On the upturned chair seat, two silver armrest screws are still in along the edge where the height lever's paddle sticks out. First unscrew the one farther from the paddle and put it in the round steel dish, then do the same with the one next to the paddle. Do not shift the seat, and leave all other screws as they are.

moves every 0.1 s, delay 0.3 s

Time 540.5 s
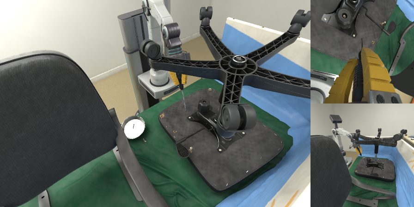C548 R522634397515589457476461411016e490568484

R500513499e499519502
R500508499e500513501
hold
hold
hold
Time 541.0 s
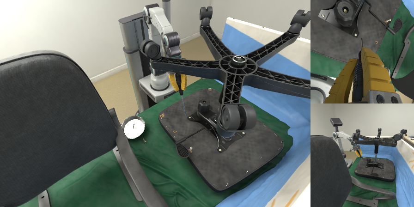C548 R522643397515589457476461411016e490578485

hold
hold
R500503491498501499500
R500505481497502499500
R501508471496503498500
R501509466494503498500
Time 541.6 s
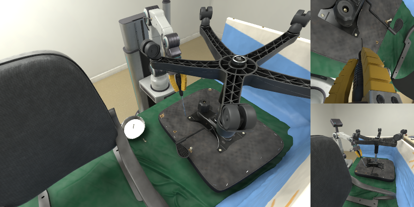C548 R522644397515589457476461411016e490580485

R501511469494503498500
R502512475496502498500
R502513482
R501512489
R498511500501500501500
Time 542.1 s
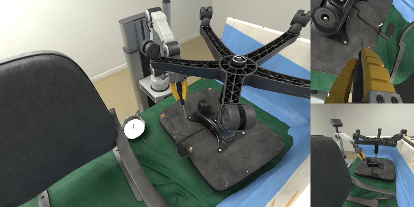C548 R522648383516585449470455416016e493579475

R496511510504500501500
R494514516508500503500
R493518517511500504500
R494521516512500504500
R494523516515500505500
